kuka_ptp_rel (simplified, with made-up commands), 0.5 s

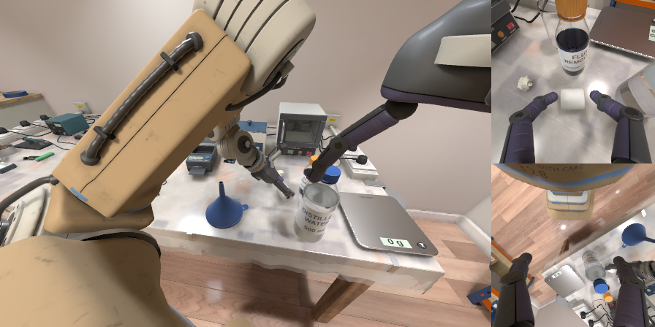R joints 157 -19 -128 53 71 103 -147, 281 44 297, 0 0 -100, 0 100 0, 126, tips 0 -74 146, 0 74 147. L joints 141 -18 139 130 66 -19 -127, 469 254 60, 60 -30 -74, -43 -90 0, 50, tips 0 35 146, 0 -32 146. Torso joints 298. Camera 111 64 422, 56 59 -58, 72 -70 0

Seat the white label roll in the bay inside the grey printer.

R: PTP_REL {A1 0.05, A2 0.02, A3 -0.02, A4 0.06, A5 0.06, A6 -0.04, A7 0.05}
L: PTP_REL {A1 -4.32, A2 1.74, A3 1.06, A4 -0.90, A5 0.27, A6 -3.44, A7 -2.68}
L: GRIP(48.4)
L: SET_thumb({thumb_x 0.0, thumb_y 0.4, thumb_z 1.0})
L: SET_index({index_x 0.0, index_y -4.7, index_z 1.5})
